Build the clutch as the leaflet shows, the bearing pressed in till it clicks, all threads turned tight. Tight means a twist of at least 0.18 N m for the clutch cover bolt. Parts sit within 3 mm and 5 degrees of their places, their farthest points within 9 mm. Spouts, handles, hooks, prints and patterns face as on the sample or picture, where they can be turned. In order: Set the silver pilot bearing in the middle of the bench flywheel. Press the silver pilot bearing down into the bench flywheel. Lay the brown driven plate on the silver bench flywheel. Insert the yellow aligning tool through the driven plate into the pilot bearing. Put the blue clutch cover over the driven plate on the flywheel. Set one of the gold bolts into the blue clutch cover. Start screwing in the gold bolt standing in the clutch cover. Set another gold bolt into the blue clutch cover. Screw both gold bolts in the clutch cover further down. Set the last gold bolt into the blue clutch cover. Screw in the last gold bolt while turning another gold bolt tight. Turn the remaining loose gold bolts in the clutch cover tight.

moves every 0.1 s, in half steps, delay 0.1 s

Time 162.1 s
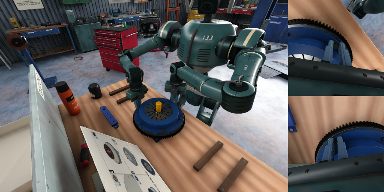C538 R484632394500600500576500565010e464584466 L538631402501600500592499461015e569569333

R500500500500504500500
hold
R500500500500494500510 L500500500500504500485
R498500498500472500506 L502500500500530500500
R498500498500446500500 L502500498500560500500
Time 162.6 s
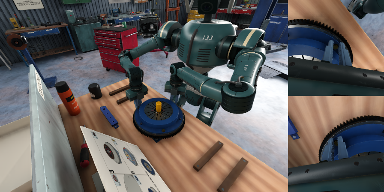C538 R484632394500600500581500559015e464584466 L538631402501600500592499460011e569569333

R497500496500420500500 L502500498500584500500
R497500496500400500500 L501500496498600500500
R499500494500390500500 L501500496498606500500
R499500494500396500500 L501500496500598500500
R499498496498436500500 L500500498500560500500
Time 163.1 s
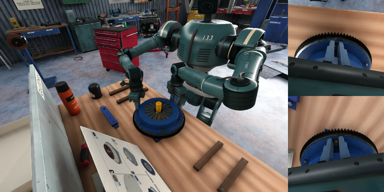C538 R484632393500600501516499599016e464581465 L539631401500600500535500406010e569565332

R500500500500478500500
R498500500500496500500 L500500500500504500500
hold
hold
R500500502500532500484 L498500502500472500510
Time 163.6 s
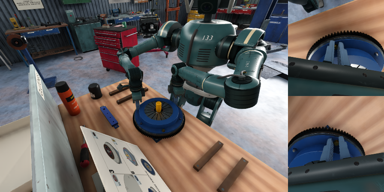C538 R484632392499600501487499599016e463580465 L540631400500600500509500400010e569563332

R501500504500564500500 L498500502500442500506
R501500506500586500500e501506504 L499500504500418500500e497510505
R503502506502600500500 L499500504500400500500
R505502505502606500500 L497500505500390500500
R505502503500598500500 L494500503500396502500
